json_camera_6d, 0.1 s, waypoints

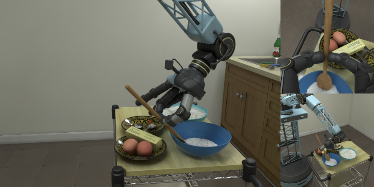R 59 80 736, -59 80 -9, -39 -19 90, 3, tips 0 -17 157, 30 126 156, 0 10 159, -30 126 155. Camera 392, 0 -96 -28
{"arm": {"position": [0.059, 0.080, 0.736], "rotation": [-0.704, -0.567, -0.429, -0.394, -0.191, 0.899], "gripper": 0.003, "thumb": [0.000, -0.017, 0.157], "index": [0.030, 0.126, 0.156], "middle": [0.000, 0.010, 0.159], "ring": [-0.030, 0.126, 0.155]}}

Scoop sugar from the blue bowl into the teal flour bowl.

{"arm": {"position": [0.066, 0.101, 0.745], "rotation": [-0.788, -0.446, -0.424, -0.383, -0.183, 0.905], "gripper": 0.000, "thumb": [0.000, -0.005, 0.150], "index": [0.030, 0.125, 0.156], "middle": [0.000, -0.009, 0.148], "ring": [-0.030, 0.127, 0.155]}}
